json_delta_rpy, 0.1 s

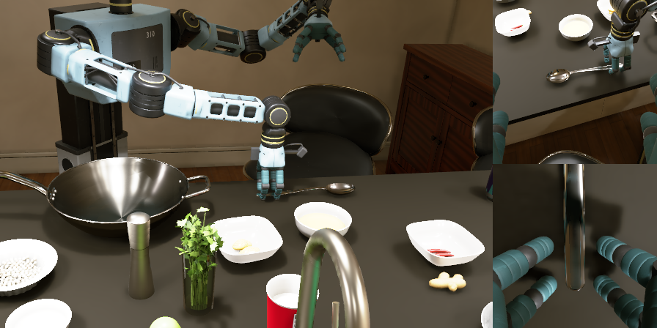R 563 13 15, 0 0 -100, 66 -75 0, 32, tips 19 -24 131, 19 24 131, -19 24 131, -19 -24 131. L 524 308 323, 45 -70 -55, -87 -49 -8, 112, tips 19 66 131, 19 -66 131, -19 -66 131, -19 66 131. Camera 1180 -1054 671, -49 76 -43, 83 56 5

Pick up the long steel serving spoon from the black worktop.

{"right": {"index": {"index_x": 0.0, "index_y": -1.3, "index_z": 1.3}}, "left": {"position": {"x": -0.3, "y": -0.1, "z": 0.2}}}
